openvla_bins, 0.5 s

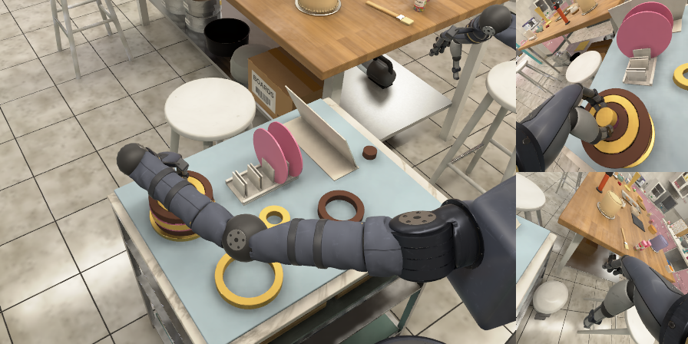R 530 -308 1457, 0 67 74, -31 -70 64, 96, tips 15 -12 123, 21 106 124, 4 106 125, -13 107 122, -28 104 102. L -204 36 1323, 15 70 70, -23 71 -66, 34, tips 16 -22 124, 23 -71 125, 6 -71 125, -10 -41 61, -21 -40 55. Base. Camera 1128, 0 -67 -74

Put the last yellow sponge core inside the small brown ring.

128 128 128 128 128 128 255 128 128 128 128 128 128 128 128 128 128 128 128 128 128 128 126 133 134 130 121 134 51 127 128 128 128 128 128 128 128 128 128 128 128 128 128 128 128 128 128
